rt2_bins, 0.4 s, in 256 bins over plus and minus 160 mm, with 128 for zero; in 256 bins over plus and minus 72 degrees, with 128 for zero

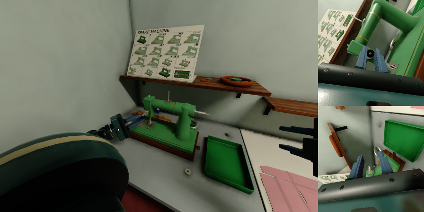R 475 -32 1065, 72 48 -50, -41 -29 -86, 37. L 339 435 971, 95 -26 15, 9 -25 -97, 18. Base. Head 44 27. Camera 95 64 1266, 64 62 -46, 70 -72 0

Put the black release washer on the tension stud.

0 128 128 128 128 128 128 170 134 131 127 128 128 128 232 128 128 128 128 128
